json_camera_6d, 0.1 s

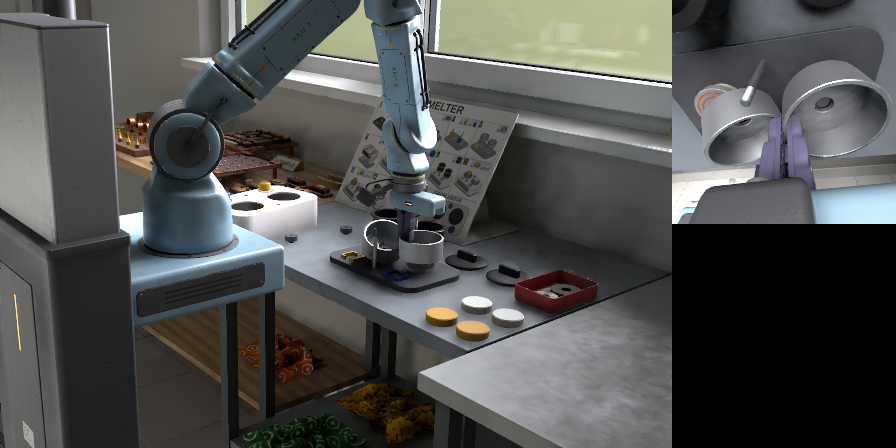R 130 20 1593, -2 95 30, 69 23 -69, 3. Base. Camera 556, 2 -96 -29
{"arm": {"position": [0.130, 0.020, 1.593], "rotation": [0.723, -0.195, 0.662, 0.690, 0.228, -0.687], "gripper": 0.003}, "base": [0.000, 0.000, 0.000]}

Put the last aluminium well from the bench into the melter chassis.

{"arm": {"position": [0.127, 0.023, 1.590], "rotation": [0.627, -0.216, 0.748, 0.779, 0.197, -0.596], "gripper": 0.000}, "base": [0.000, 0.000, 0.000]}
